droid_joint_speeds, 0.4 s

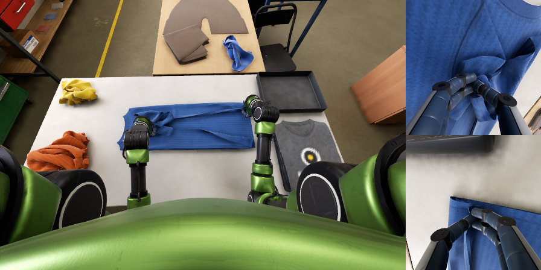R joints 6 -7 118 16 -54 158, 546 -242 25, 34 1 -94, -92 -20 -33, 0, tips 0 -3 145, 12 5 146, -12 3 146. L joints 2 -23 133 -10 -51 -163, 442 248 33, 34 0 -94, 91 26 33, 0, tips 0 4 145, 12 -3 146, -12 -5 147. Torso joints 559. Base. Head -1 66. Camera 91 -1 741, 40 -1 -92, -2 -100 0

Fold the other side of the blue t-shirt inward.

[0.00, 0.00, 0.00, 0.00, 0.00, 0.00, 1.00, 0.000, 0.000, 0.000, 0.000, 0.000, 0.000, 0.000, 0.000, 0.000, 0.02, -0.11, 0.06, 0.02, 0.05, -0.02, 1.00, 0.000, 0.000, 0.000, 0.000, 0.000, 0.000, 0.000, 0.000, 0.000, 0.000, 0.000, 0.000, 0.000, 0.00, 0.00]
